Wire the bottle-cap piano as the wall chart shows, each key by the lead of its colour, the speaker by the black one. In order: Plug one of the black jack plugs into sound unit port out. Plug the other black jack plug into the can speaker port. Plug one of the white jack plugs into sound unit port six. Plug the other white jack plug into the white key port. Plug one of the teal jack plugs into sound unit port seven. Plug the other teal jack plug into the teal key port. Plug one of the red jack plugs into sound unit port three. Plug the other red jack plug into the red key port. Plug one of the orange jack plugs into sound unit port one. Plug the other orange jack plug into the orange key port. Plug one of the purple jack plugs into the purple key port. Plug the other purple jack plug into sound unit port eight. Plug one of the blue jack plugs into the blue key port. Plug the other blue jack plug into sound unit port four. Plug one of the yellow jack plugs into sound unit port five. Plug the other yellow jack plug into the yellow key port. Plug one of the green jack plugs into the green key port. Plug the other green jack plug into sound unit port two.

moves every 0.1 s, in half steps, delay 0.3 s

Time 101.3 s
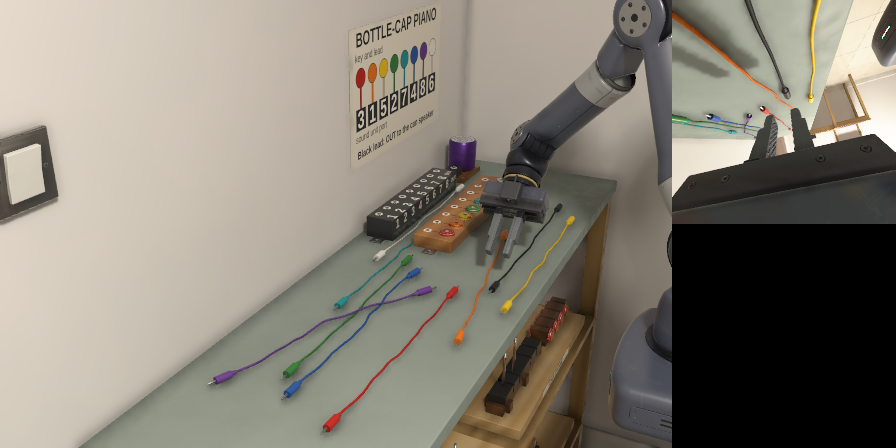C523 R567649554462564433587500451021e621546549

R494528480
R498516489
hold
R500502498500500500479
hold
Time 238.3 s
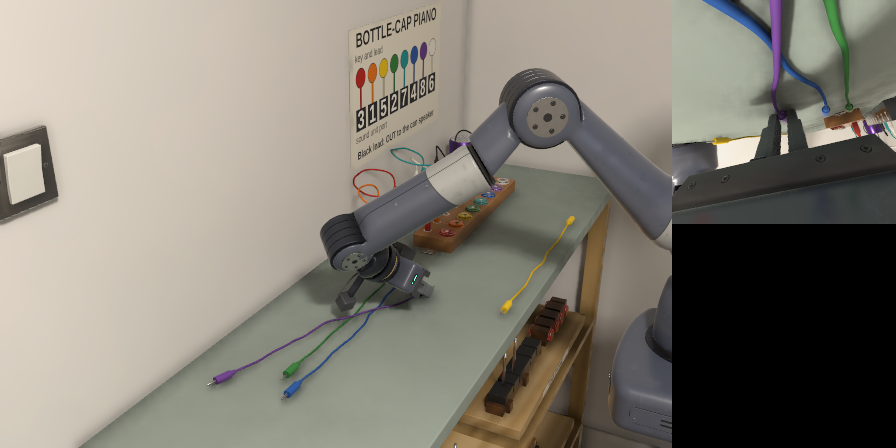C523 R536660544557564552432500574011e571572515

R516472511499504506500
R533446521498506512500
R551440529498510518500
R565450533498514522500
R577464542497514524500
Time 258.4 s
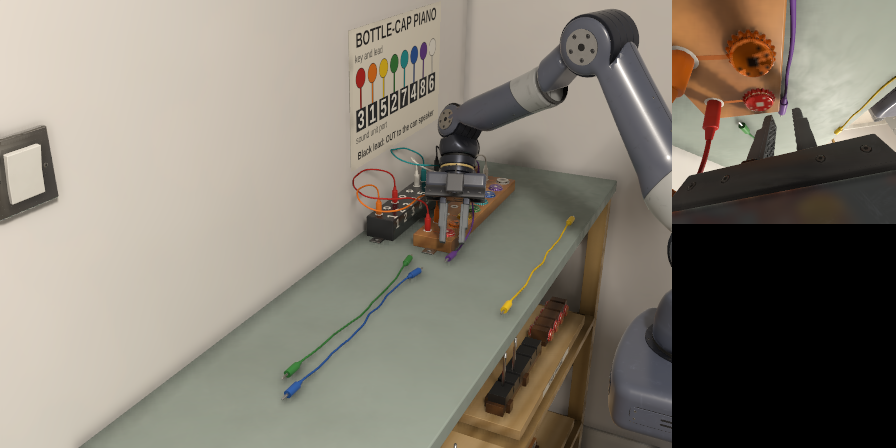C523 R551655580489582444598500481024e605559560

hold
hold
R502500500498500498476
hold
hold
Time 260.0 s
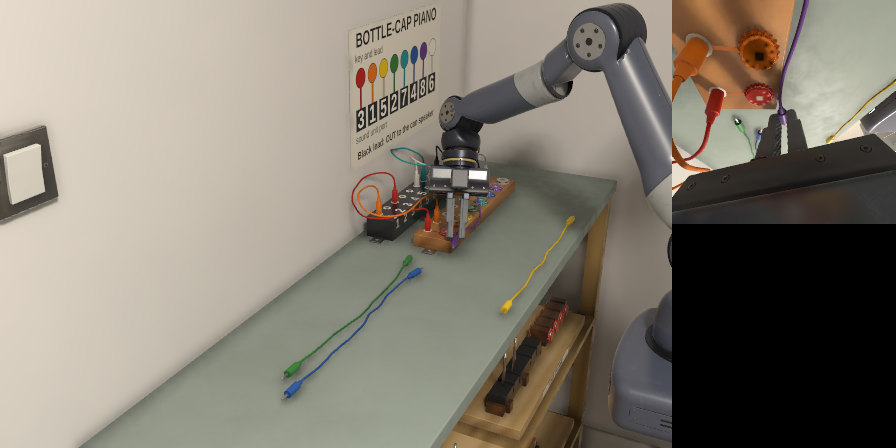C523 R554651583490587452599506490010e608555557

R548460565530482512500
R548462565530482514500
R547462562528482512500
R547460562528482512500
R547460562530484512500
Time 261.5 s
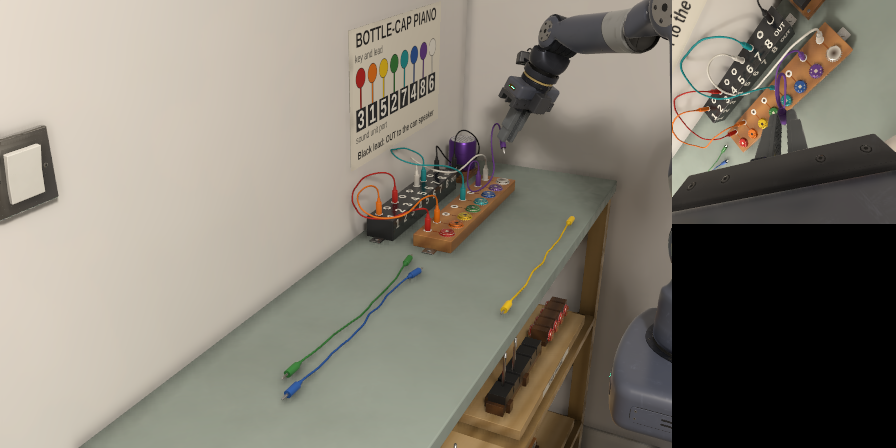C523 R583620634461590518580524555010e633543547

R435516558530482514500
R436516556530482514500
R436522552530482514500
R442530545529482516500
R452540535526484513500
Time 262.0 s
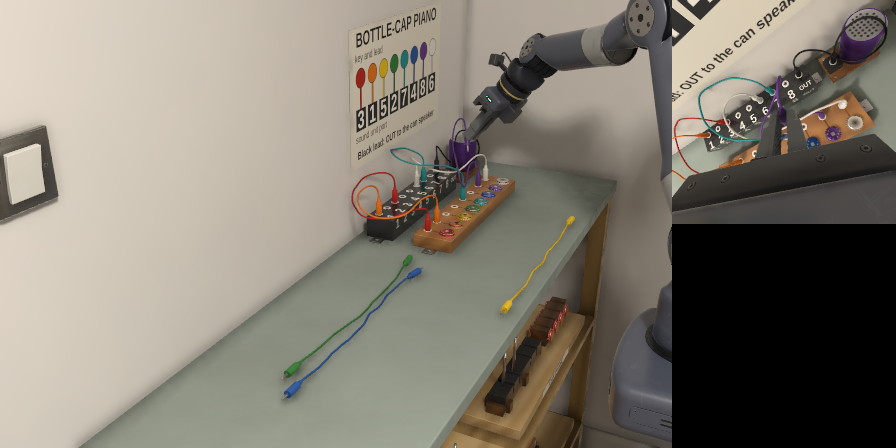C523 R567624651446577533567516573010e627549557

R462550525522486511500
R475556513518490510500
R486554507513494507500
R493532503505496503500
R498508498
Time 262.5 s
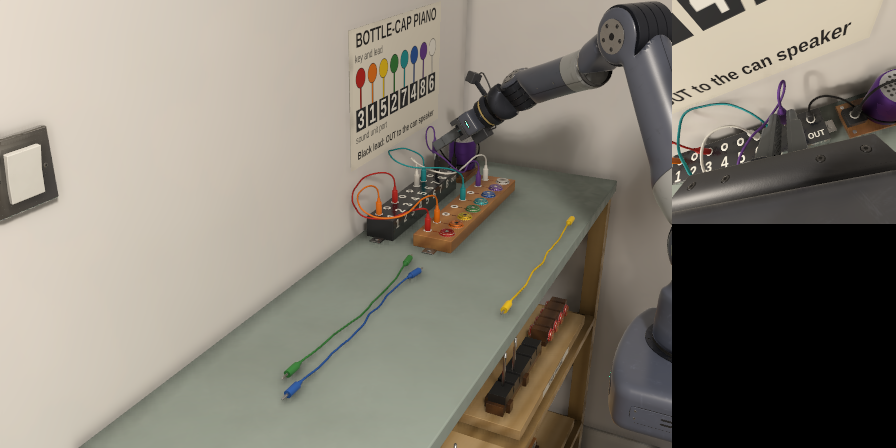C523 R552634662431560541553503585010e621558569

hold
hold
hold
hold
R500488498
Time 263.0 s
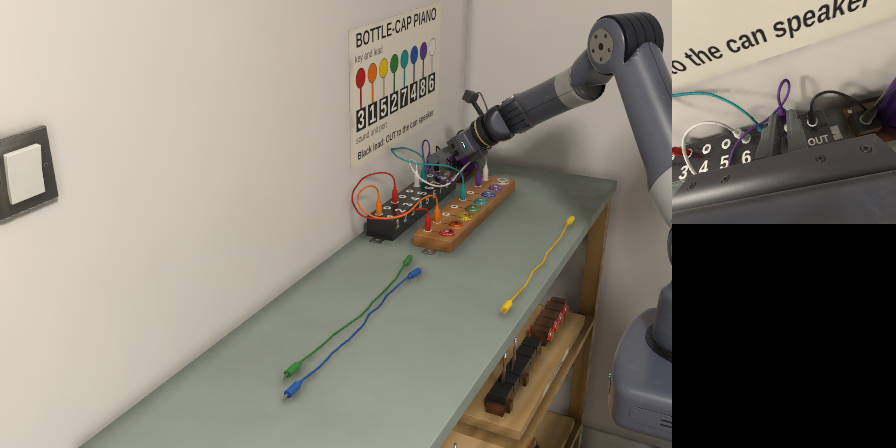C523 R550641663428556542550500586010e620562573

R500478498
R500482498
hold
hold
hold
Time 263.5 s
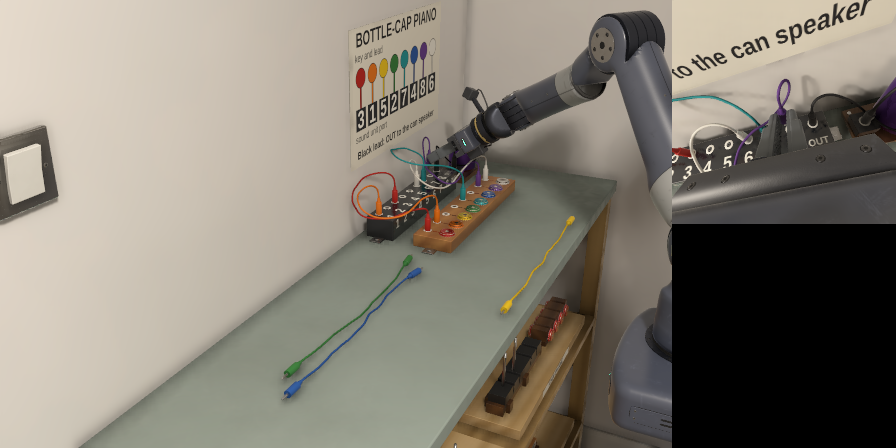C523 R550639663428556542550500586010e620561573

R507500497508500500500
R509504496517500497500
R509506494521498498500
R507508493519498498500
R507506495513500498500
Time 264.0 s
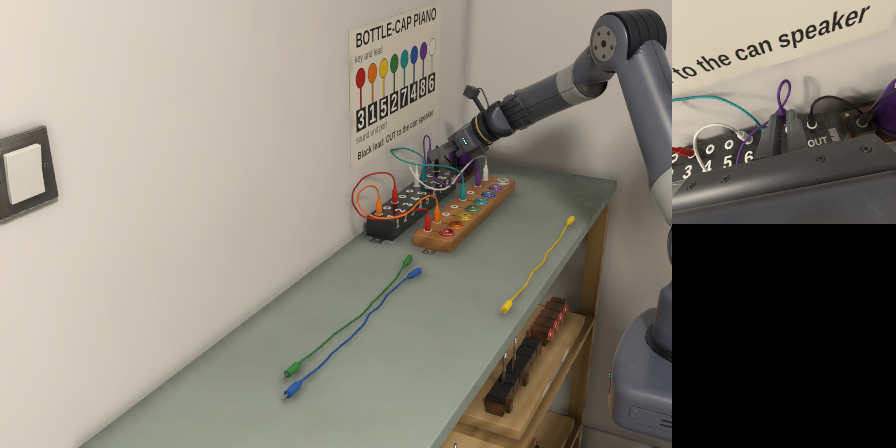C523 R551639663428554544550496586010e620560572

hold
hold
hold
R500504500
R500508500
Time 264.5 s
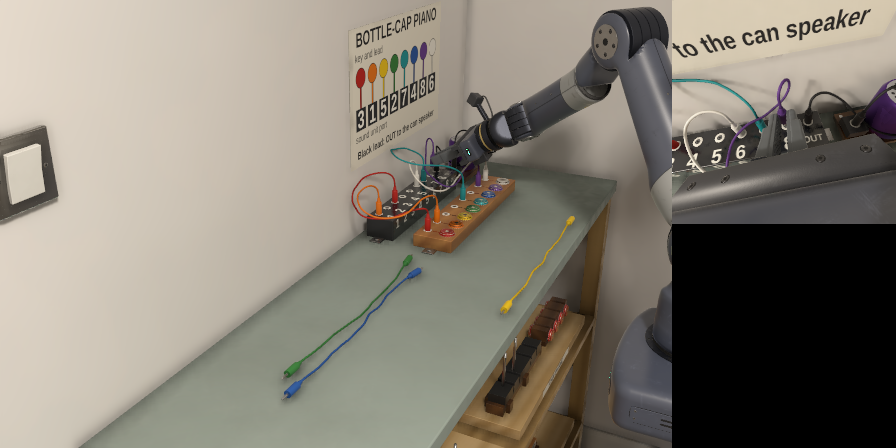C523 R552640662429550549550486586010e621559571

R500512500
R502512498
R502512498
R502514498
hold
hold
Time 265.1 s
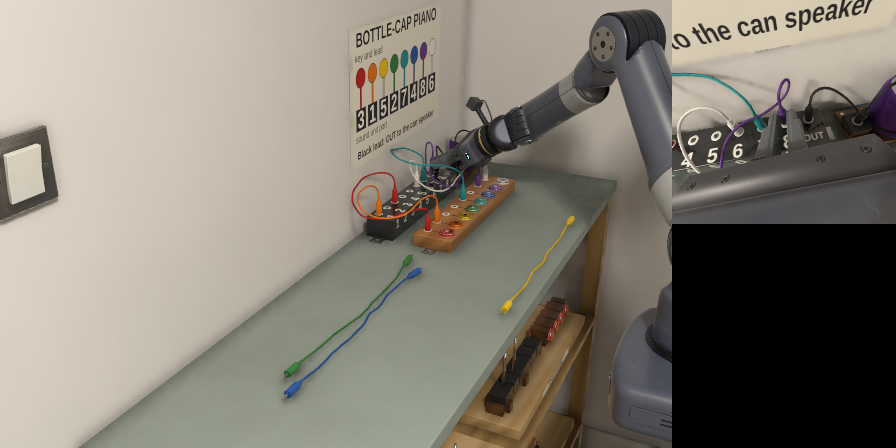C523 R552643662429550549550486586010e620561572

R500496498
R500482498
R500480500
hold
hold
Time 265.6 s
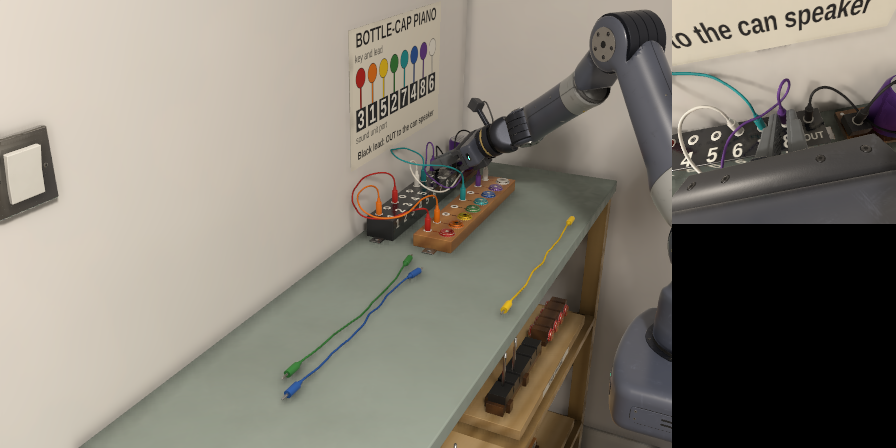C523 R552643662428549550550486586010e620561572

hold
R500502498
R500508498
R500512500
R500512500
R500512498
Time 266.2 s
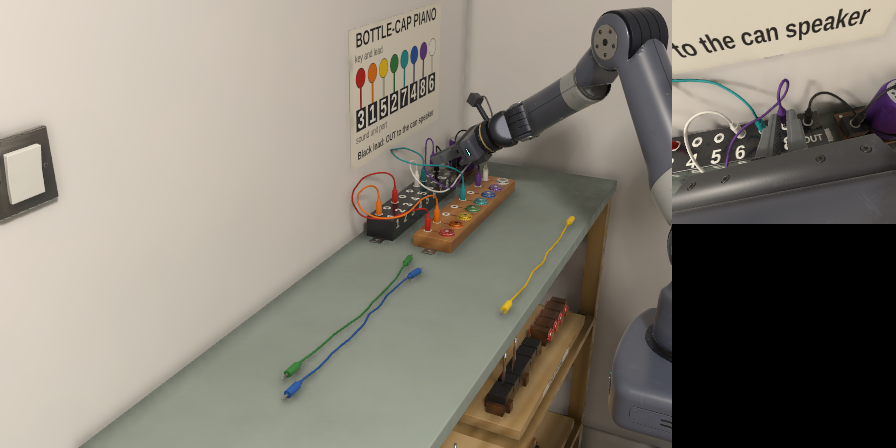C523 R552641662429550549550486586010e620560571

R502514498
R502514498498500500500
hold
hold
R500496498
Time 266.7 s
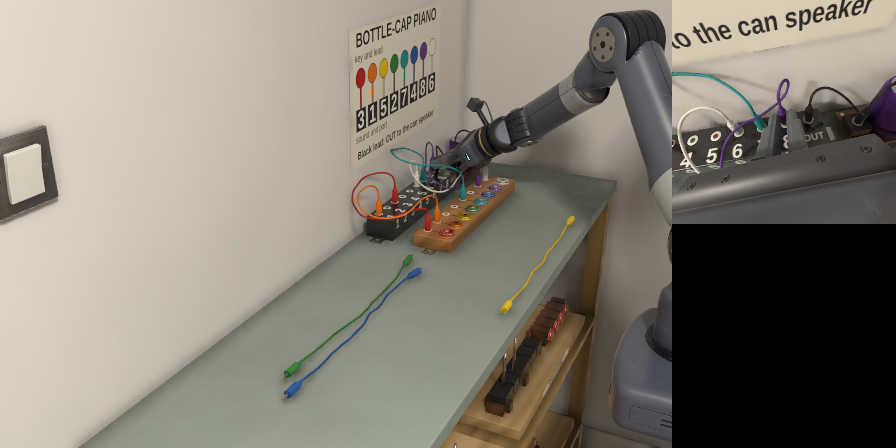C523 R552643662428549550550486586010e620561573

R500482498
R500480500
hold
hold
hold
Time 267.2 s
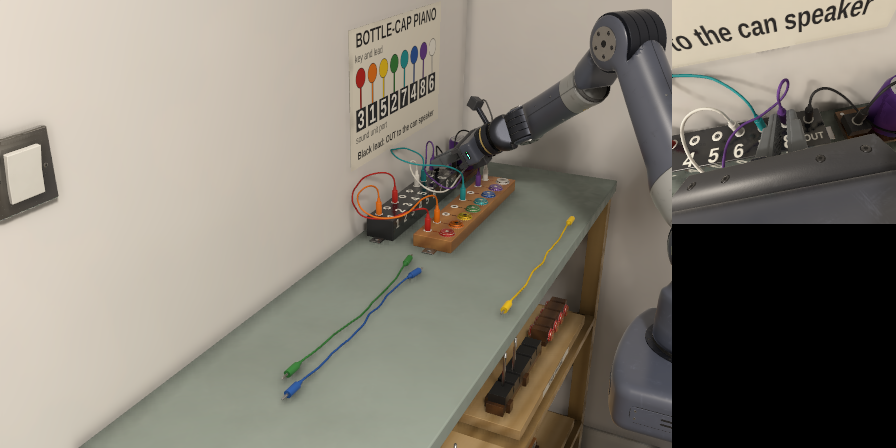C523 R552641662429550549550486586010e620560572

R500502500
R498508500
R498512498
R500514498
R500512498
R500512500
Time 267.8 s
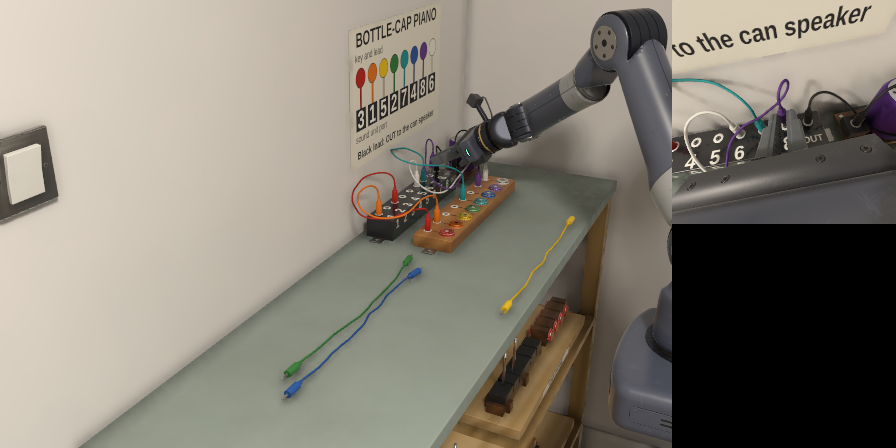C523 R552641662429550549550486586010e620560572

hold
R502506498
R502506498
hold
hold
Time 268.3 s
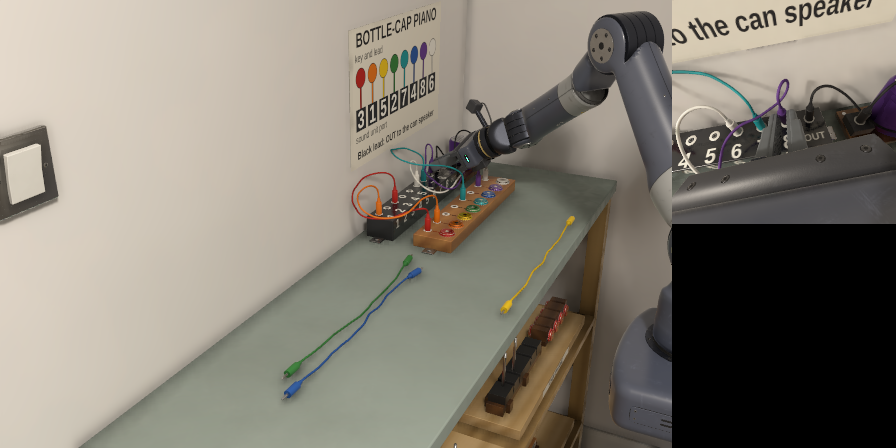C523 R552644662428549549550486586010e620561573

R502512498
R500520498
R500528498
R502532498
R502532498
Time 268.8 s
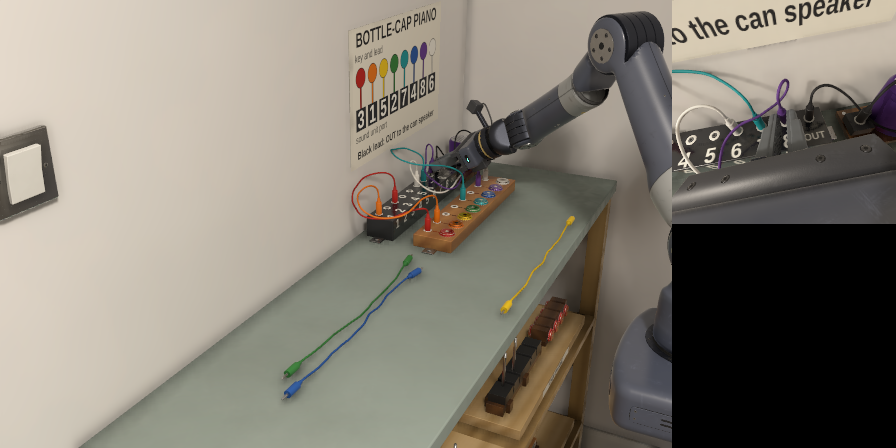C523 R552644662428549550550486586010e620561573

hold
R498500500
R498498500
hold
hold
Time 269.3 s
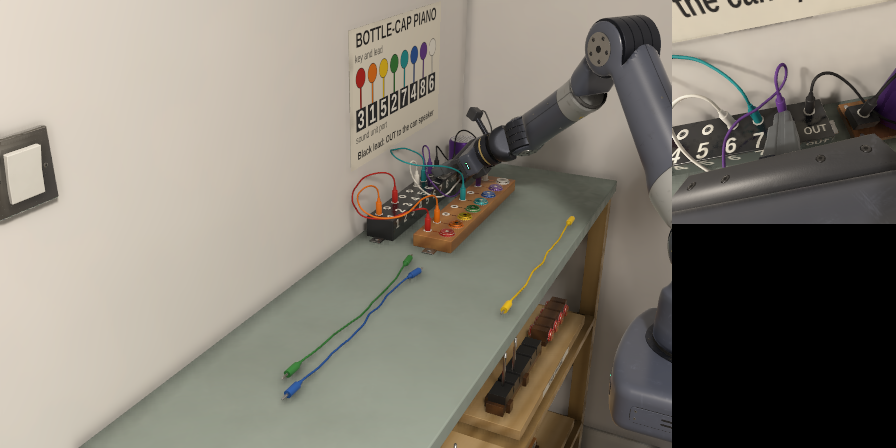C523 R552648662429550549550486586000e619563575

R500498498
hold
R500498498498500500500
R502498498494500499500
R502496498491500496500
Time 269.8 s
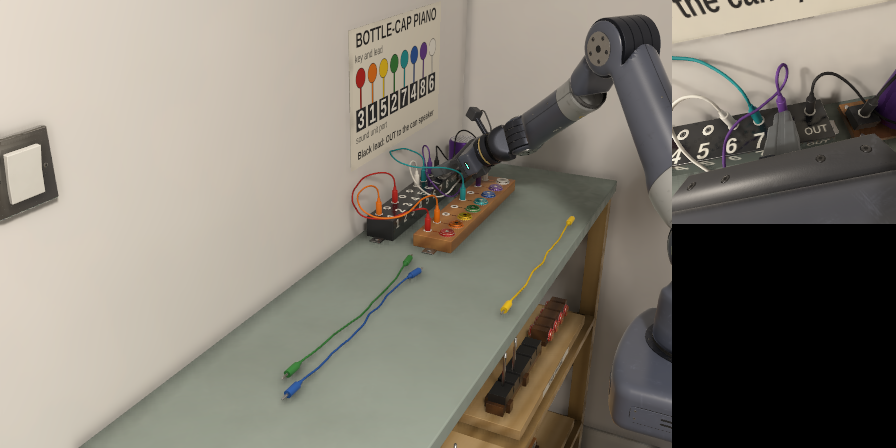C523 R552648662429550549550486586000e619563574

R504494499489502496500
R505496497487502495500
R502496498485500495500
R500496498485500495500
R502498498487502495500
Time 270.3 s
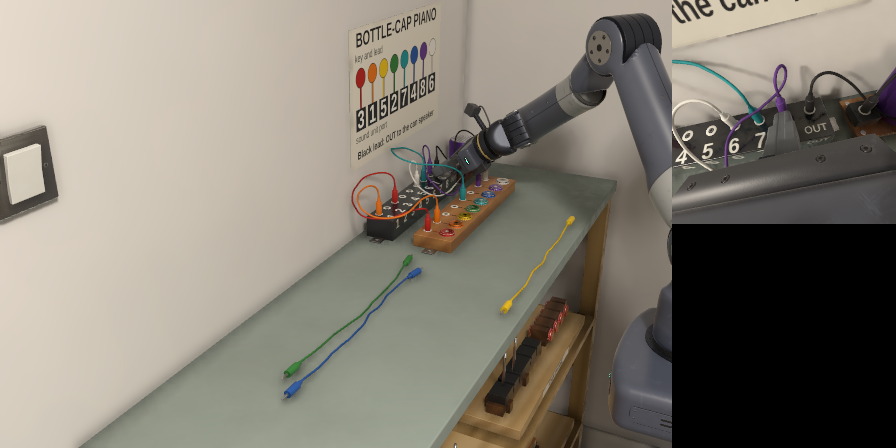C523 R553647662430556546550492586000e619562574

R502500498489502496519
hold
hold
hold
R500498498
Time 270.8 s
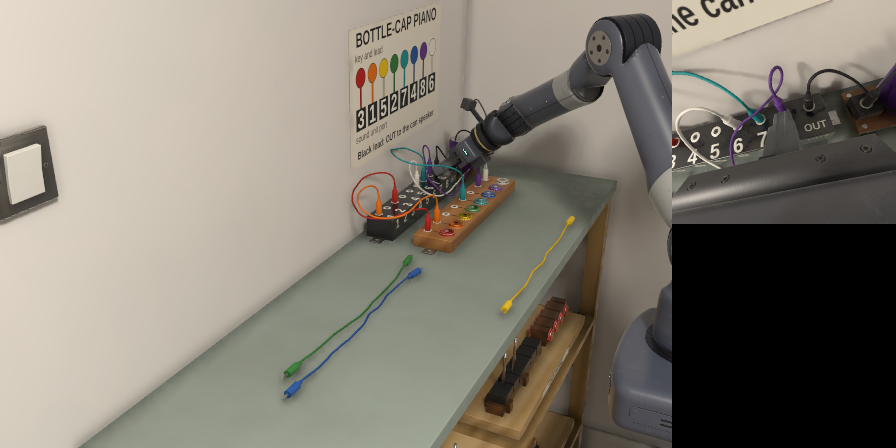C523 R553647662434564539550500586003e619562574

hold
R498496500
R493494503
R489492506
R486492507
R489494506
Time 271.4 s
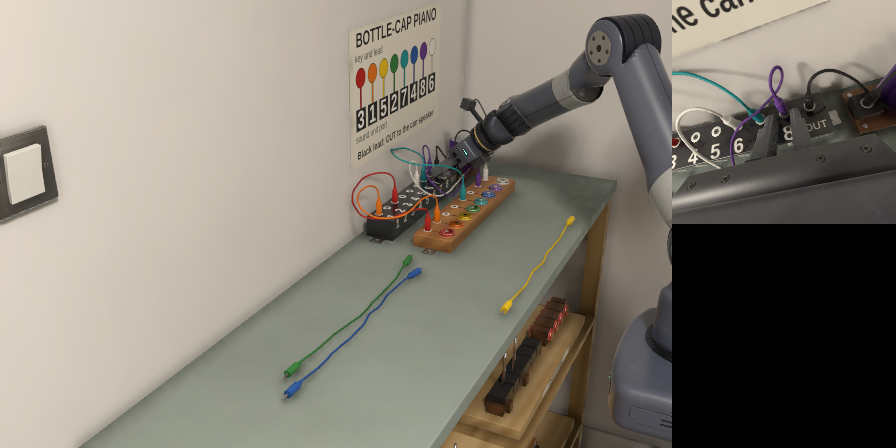C523 R553647662434564539550500586019e619563574

hold
R500498500
R500498498500500500481
hold
hold
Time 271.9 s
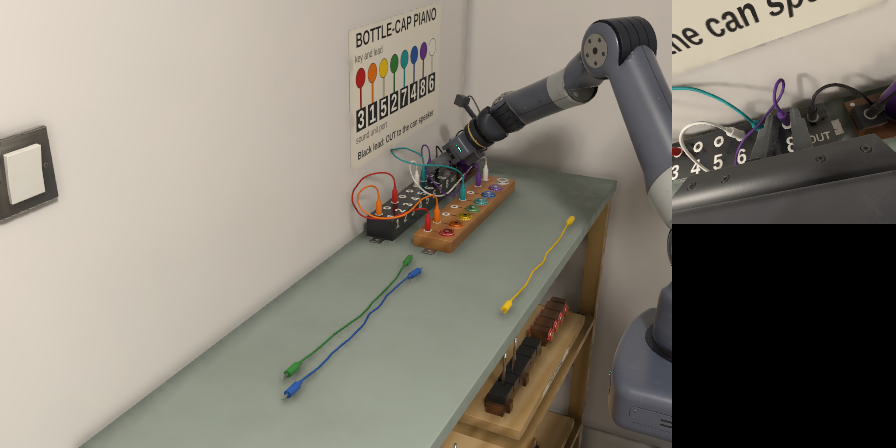C523 R550646663434564539550500586019e618564575

hold
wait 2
R500506498
R500516498
R500524498
R500530498
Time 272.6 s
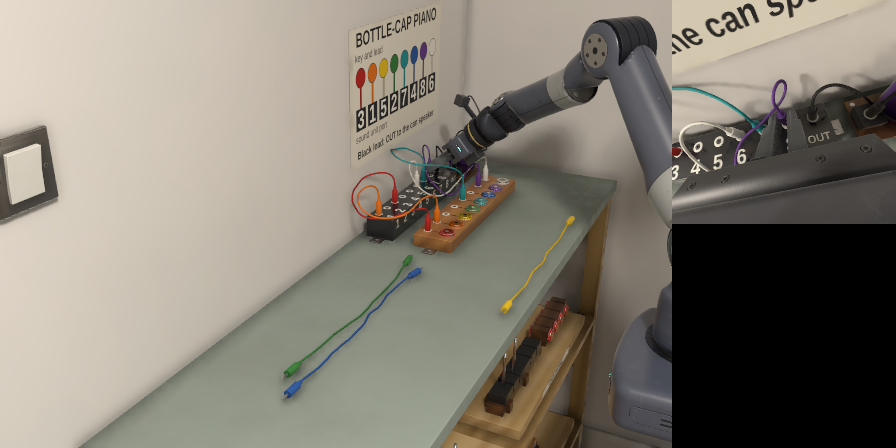C523 R550646663434564539550500586011e618564575

R500530498
R498518498
R498510498
R498500498
R498498498
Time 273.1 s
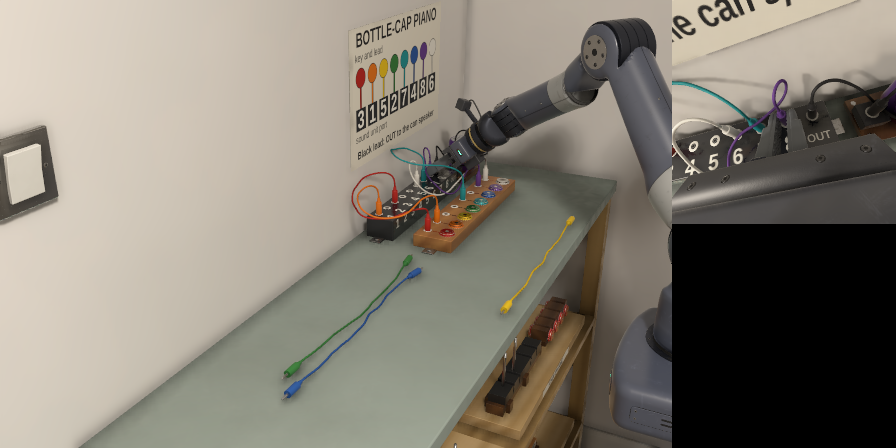C523 R550647663432562540550500586011e618564576

hold
hold
R500498498500500500510
hold
hold
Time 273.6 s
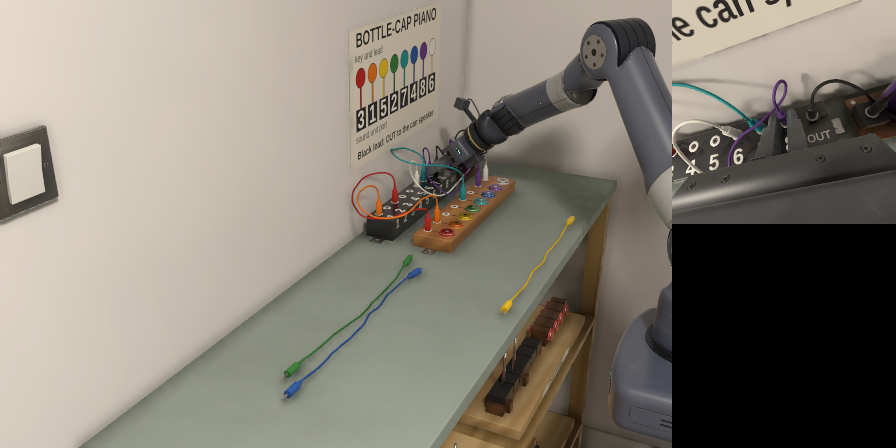C523 R550647663434564539550500586011e618564575

hold
hold
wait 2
R516472489
R533444478
R537426477501498496500
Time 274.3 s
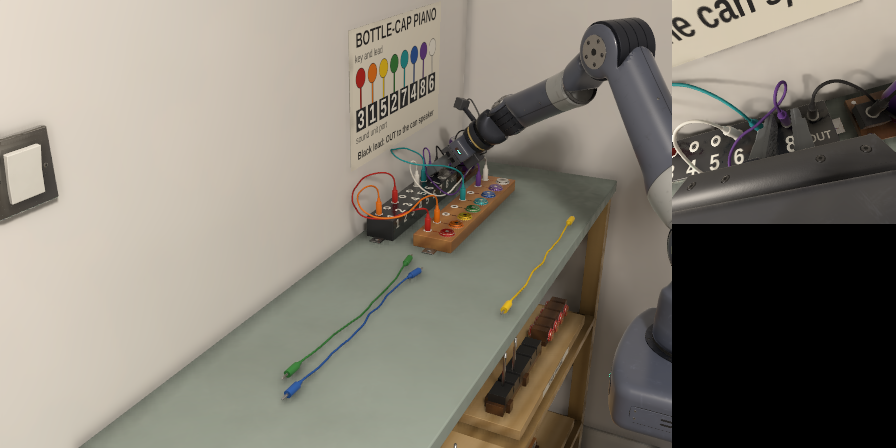C523 R549647663434564539550500586021e618564575

R535420480500494492500
R537420479501492486500
R544428474504490480500
R558440467506486473500
R571458459504484468500
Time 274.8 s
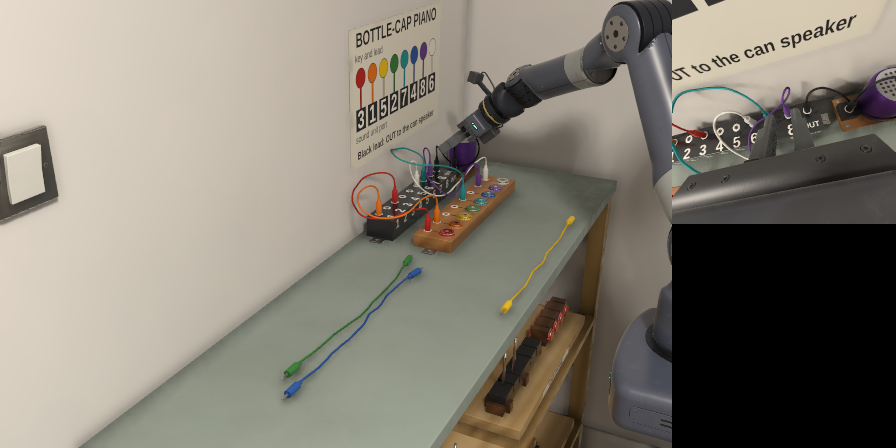C523 R558631659435567537548498588021e623556567

R579468453504482468500
R578476448504482468500
R560486443505482466500
R537494436505482466500
R504506427505482466500
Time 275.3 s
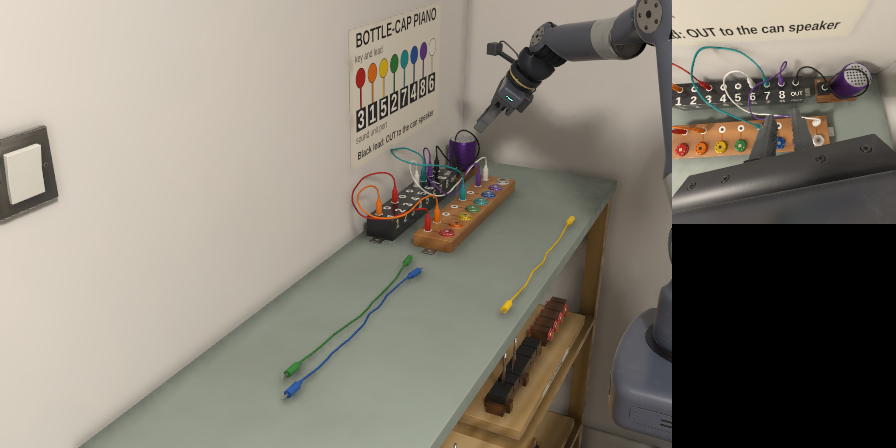C523 R576618648450580533532482593021e630546554

R479514422504482468500
R465520420504482468500
R460522416505482466500
R456522416505482466500
R457520418504482468500
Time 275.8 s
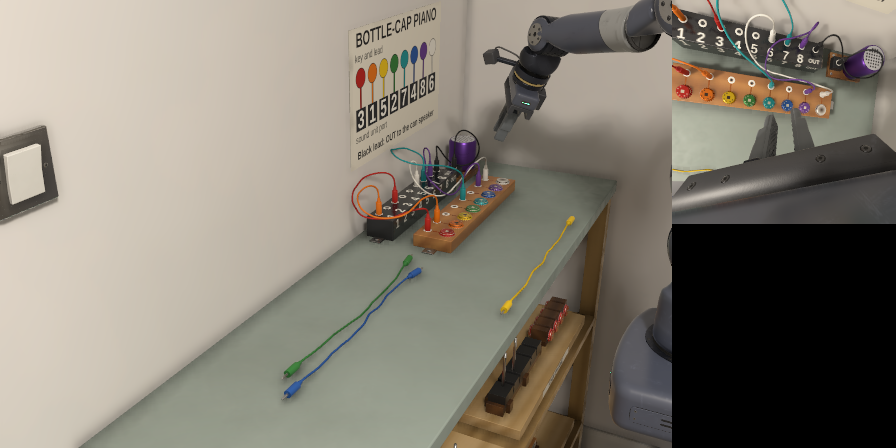C523 R580618629471590531509470595021e632541540

R457520418502484468500
R457520418504484470500
R457520418504482468500
R457518418504482468500
R457518420504482468500
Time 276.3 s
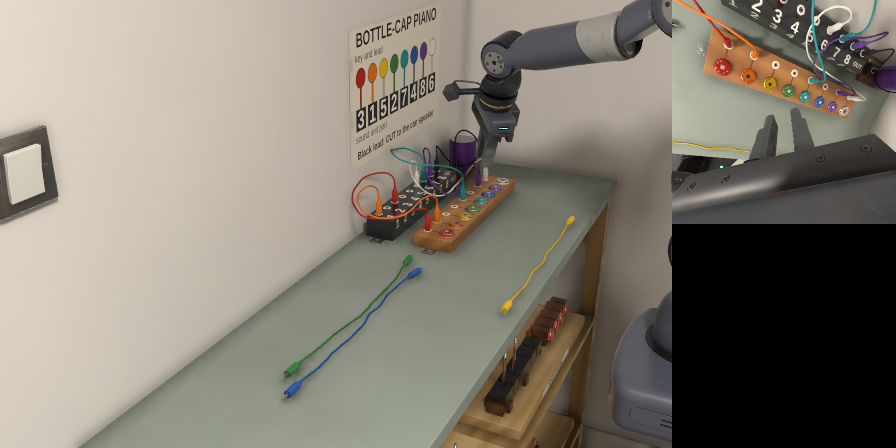C523 R568624606495594533483466593021e628540532

R459518420504482470500
R457520420504484470500
R457518420504484468500
R452520423504482468500
R450522427504482468500
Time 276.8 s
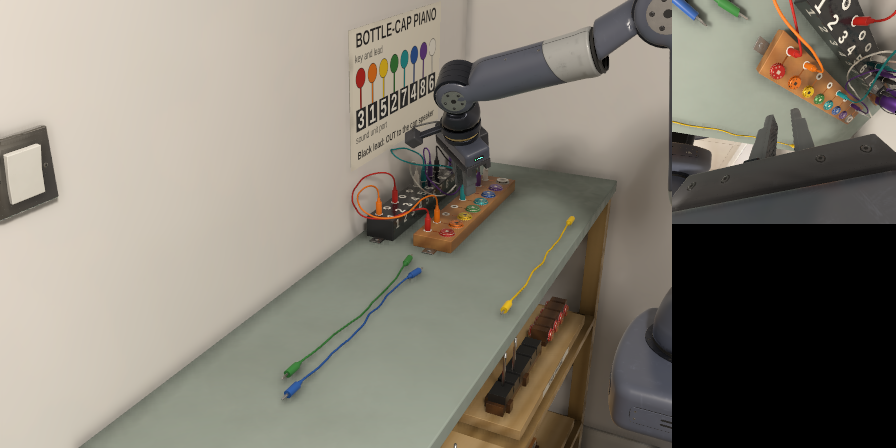C523 R557630583517590540458470586021e618541528

R446524434504484468500
R440526443504484468500
R436534452504482468500
R437542461504482468500
R446554467504484468500
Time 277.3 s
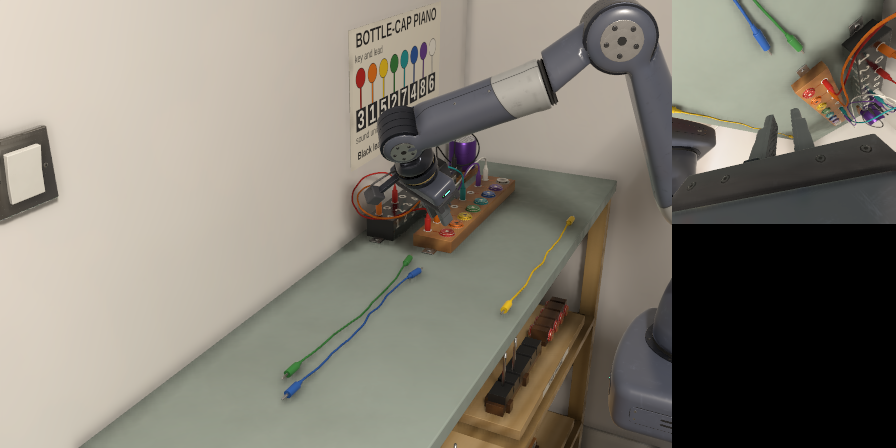C523 R543636563536579549437482576021e599549524

R455558472504484470500
R475538485502490482500
R495512497501496496500
R504498503
hold
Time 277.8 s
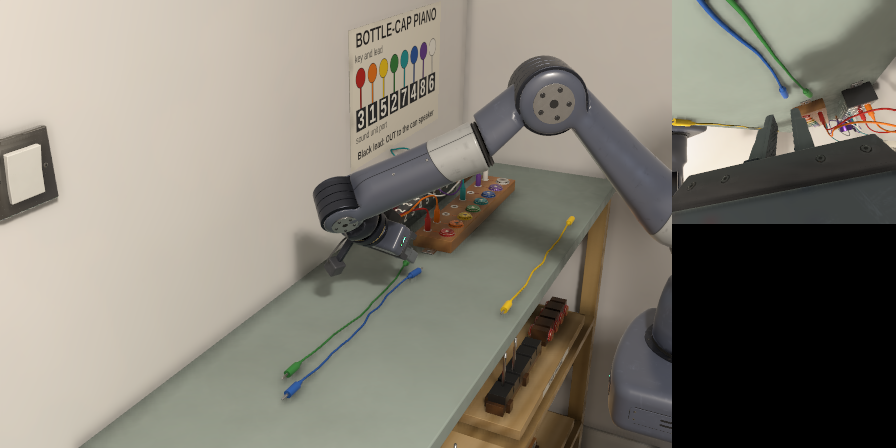C523 R528649553549564559423500564021e574568518

hold
hold
R504498503
hold
R504498503
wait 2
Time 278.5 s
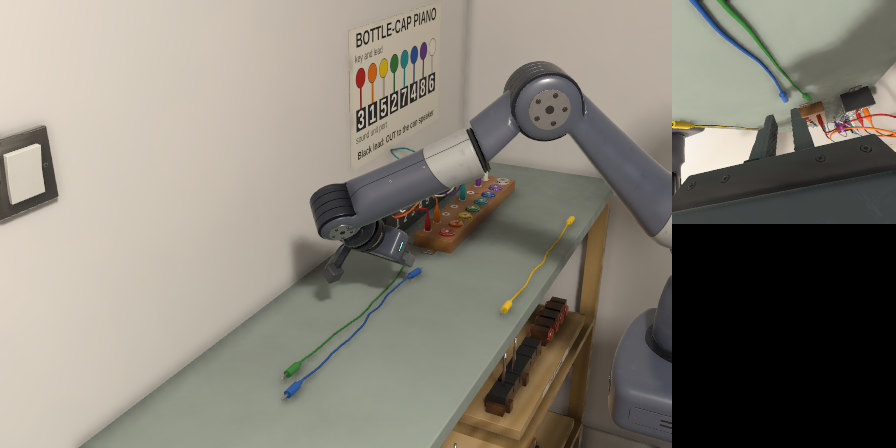C523 R527649553549564559423500564021e573570517

hold
R513514517
R522530531500502500500
R526534532
R522532525
R516528520
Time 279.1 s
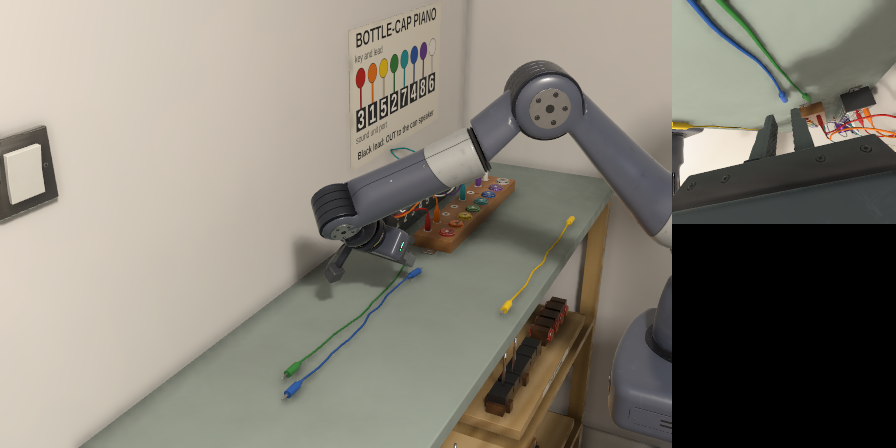C523 R528651554549564559423500564021e573570518

R513524515
R509512508
hold
hold
R502500500500500500479
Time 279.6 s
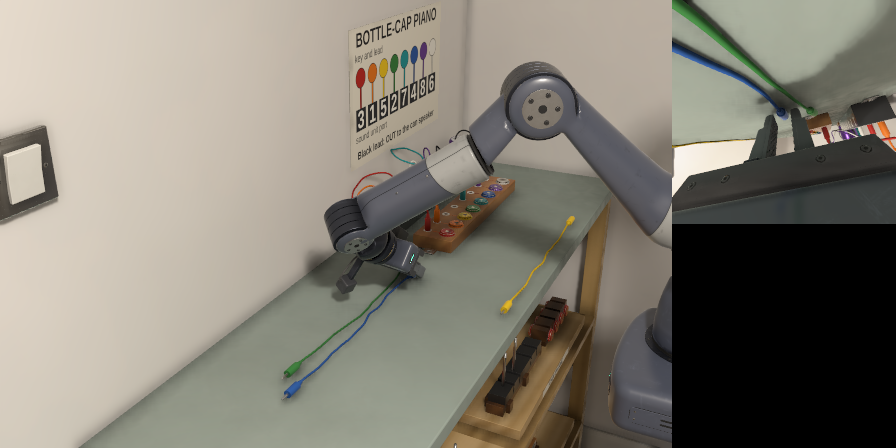C523 R533659561549564559423500564021e572571522

hold
hold
hold
hold
hold
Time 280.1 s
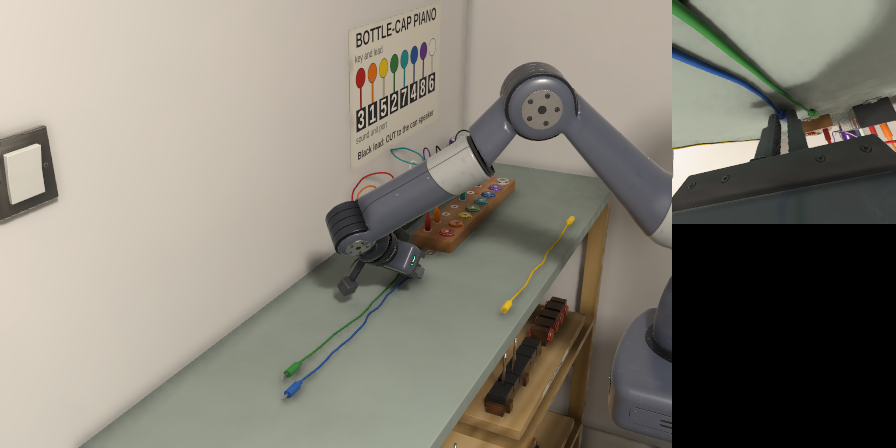C523 R533660561549564559423500564011e572571522

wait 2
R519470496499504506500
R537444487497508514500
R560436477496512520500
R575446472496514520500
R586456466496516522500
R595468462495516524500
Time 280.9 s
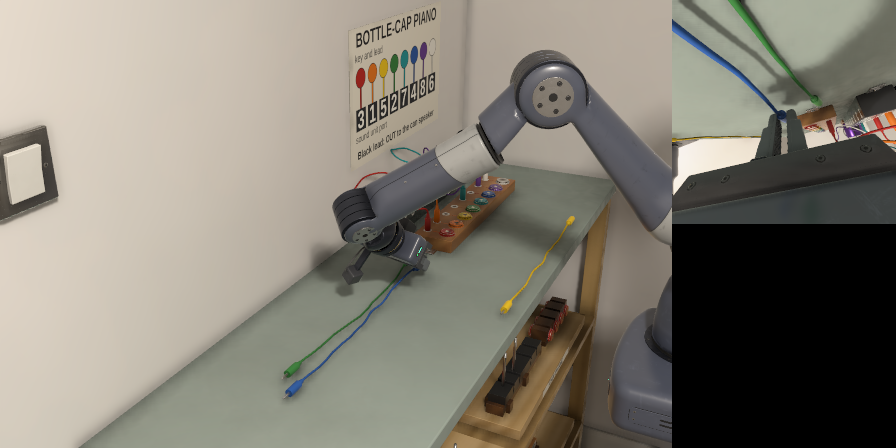C523 R537654560548567557425497566010e578565521

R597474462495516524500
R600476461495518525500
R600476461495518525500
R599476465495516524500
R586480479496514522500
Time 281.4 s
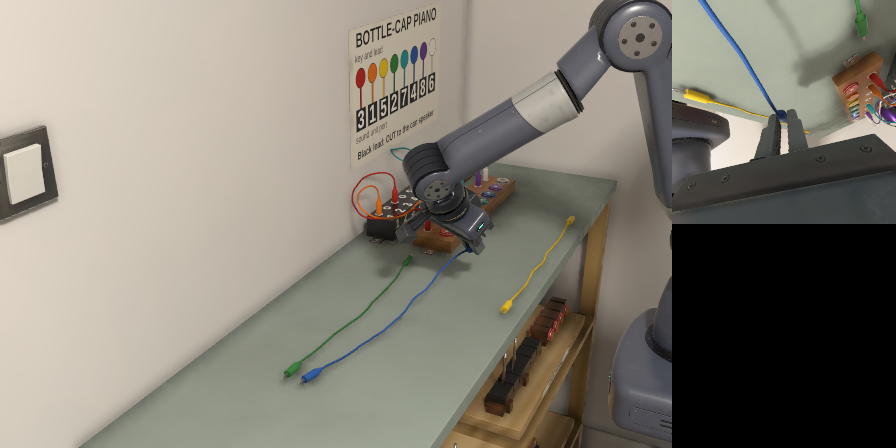C523 R560643551539578548437485576012e605546519

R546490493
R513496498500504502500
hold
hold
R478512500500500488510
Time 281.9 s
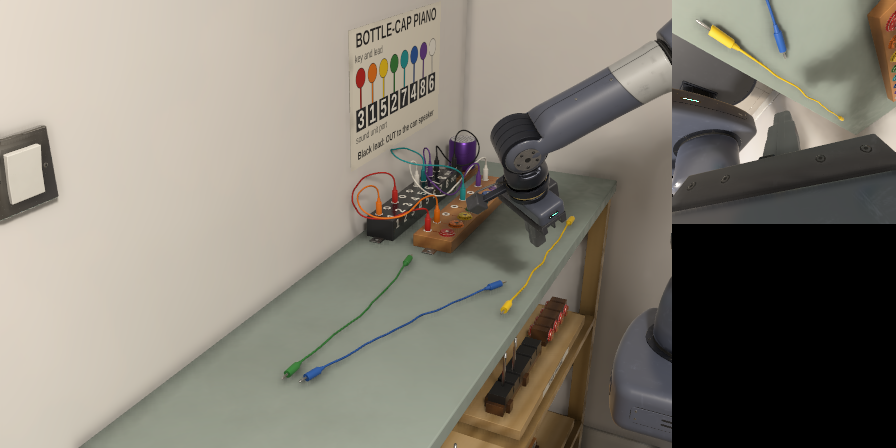C523 R583638544528587540452476584000e635537516

R456522497499500473521
R445528497500500469500
R447526498500500469500
R447526498500500469500
R445526497500502469500
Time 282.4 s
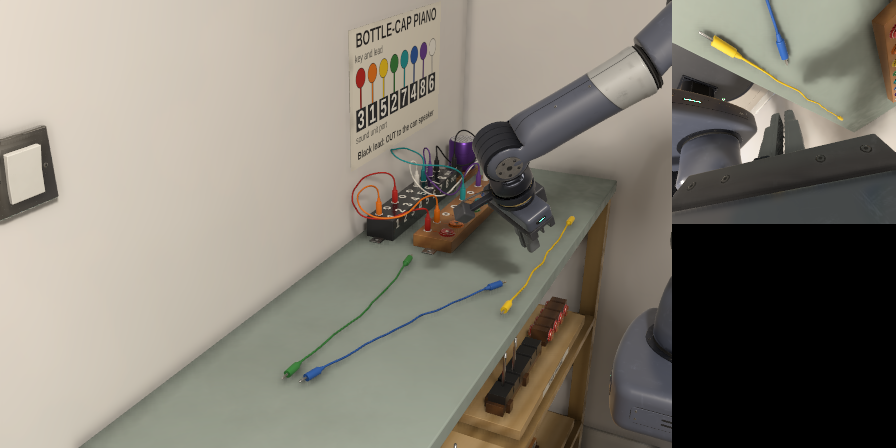C523 R578640544537584540450481585010e623539517

R447524498500502469500
R452522496499500473500
R472514498499500484500
R494504501
hold
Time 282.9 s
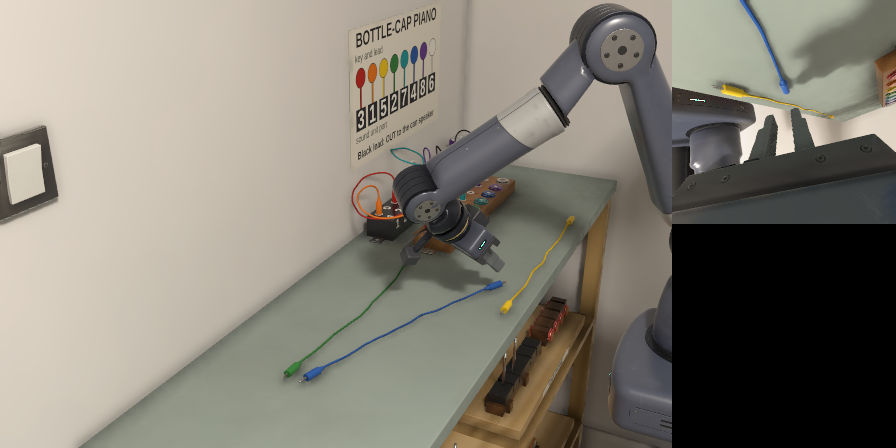C523 R563647542560569540448496585021e592552517

hold
R516514511
R532530523
R534534523
R529530518
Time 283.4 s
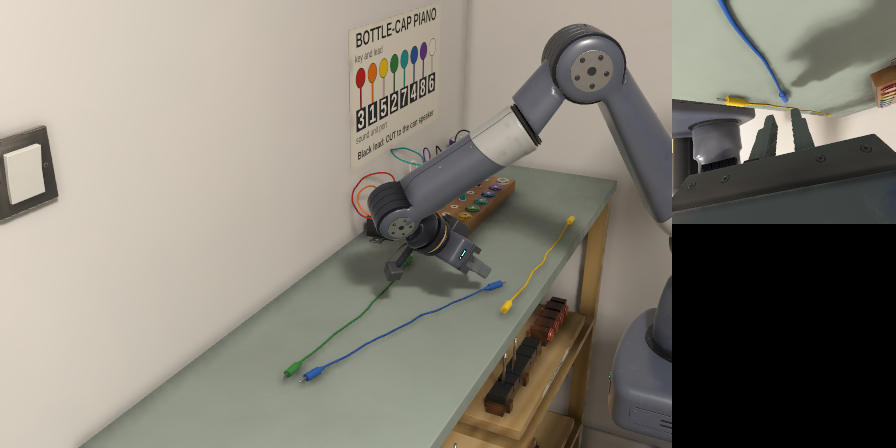C523 R559649542565564540448500585021e586557517

R522528515
R516524509
R509512504
hold
R502500502
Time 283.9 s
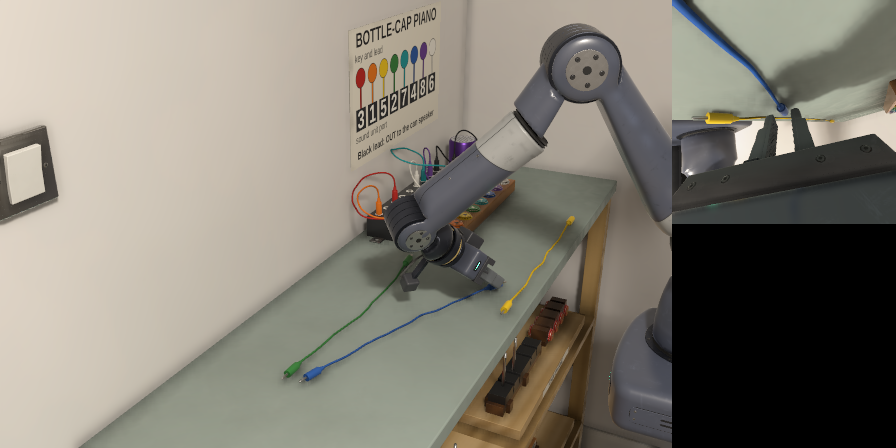C523 R566658547565564540448500585021e585558520

R502500502500500500479
hold
hold
hold
hold
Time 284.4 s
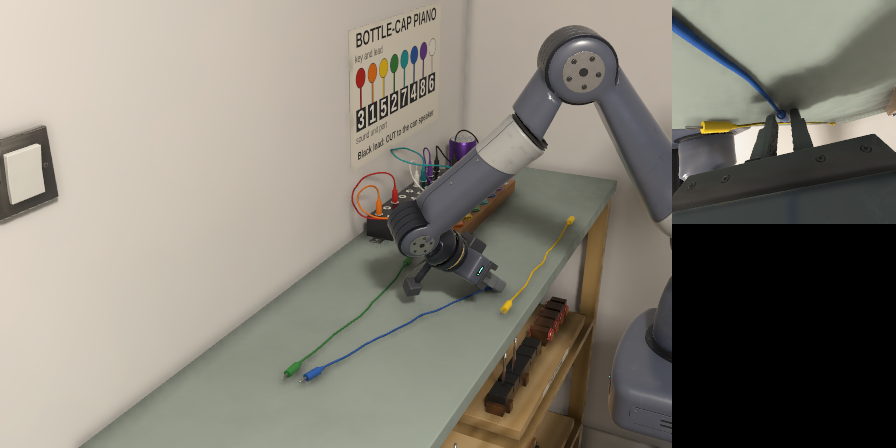C523 R567660548565564540448500585014e585558520

hold
R512472511498502508500
R523448525499506514500
R537442540500510520500
R547452552502512523500
R555464562501514525500
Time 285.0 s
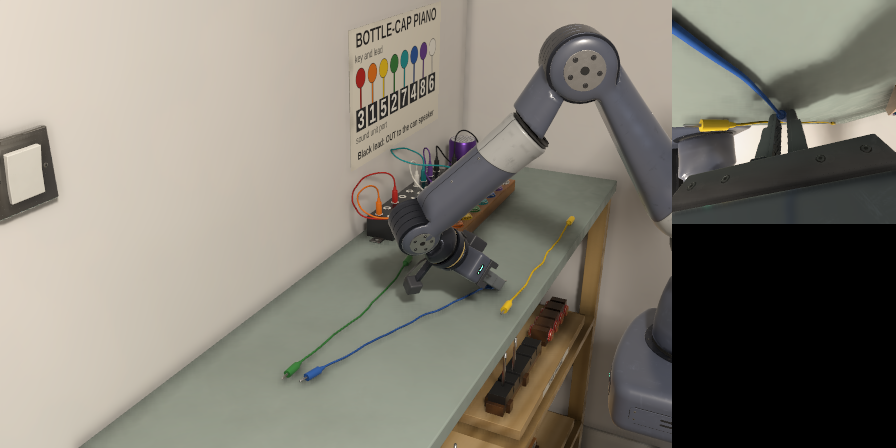C523 R568658549564565540448499585011e587556521

R560474569501514527500
R565480574501514527500
R566484577501514527500
R564484576501514527500
R563484574501512527500
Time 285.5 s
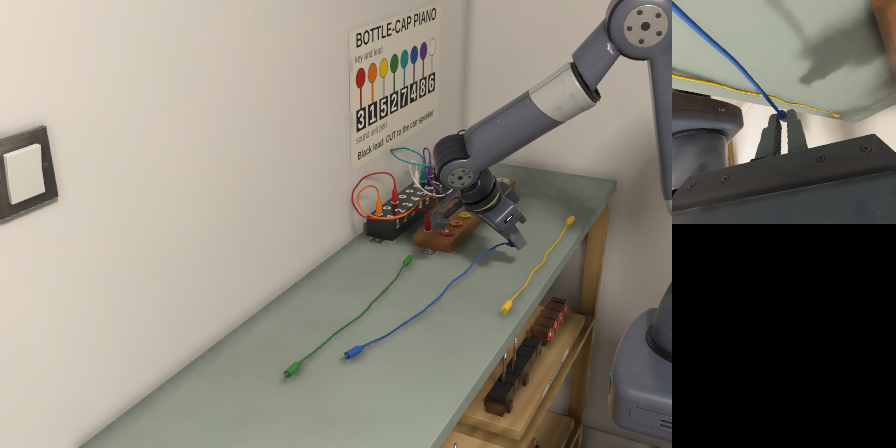C523 R580646564552579532460489591011e610544526

R564484576501514527500
R564484576501514527500
R564484576501514527500
R562484576501514527500
R562482578501514527500
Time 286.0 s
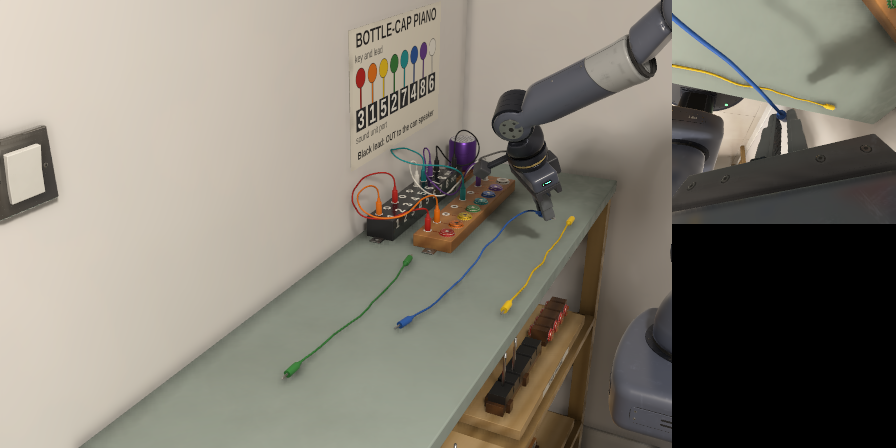C523 R597642585534590526477482595011e630539527

R562482578501514527500
R562482578501514527500
R562484578501514527500
R558484577501514527500
R552484574501514527500
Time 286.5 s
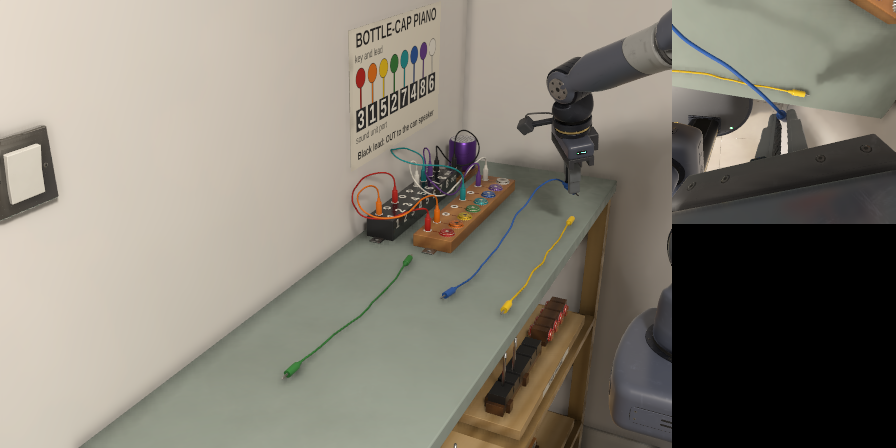C523 R614637606512597522495478598011e638538527

R527488567501514527500
R494494558501514527500
R454500546501514527500
R421504535501514527500
R404506530501514527500
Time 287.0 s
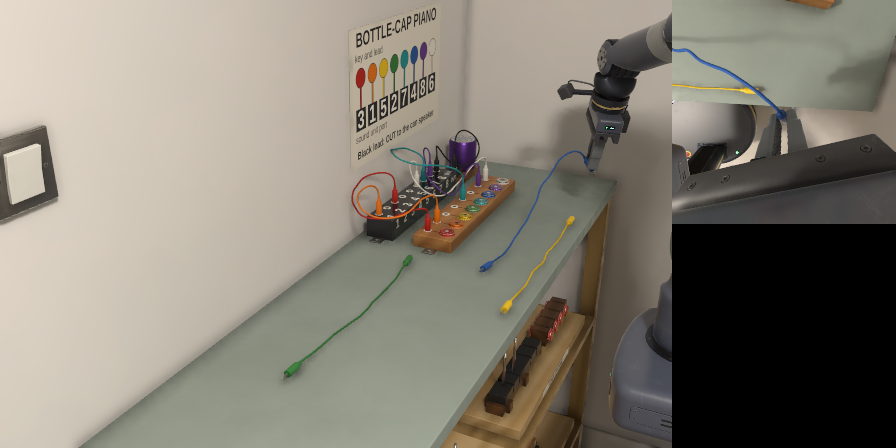C523 R628633627490597521514480597011e641540538

R396508530500514529500
R394510528500514529500
R394510528500514529500
R392508527502514529500
R399512527501514527500
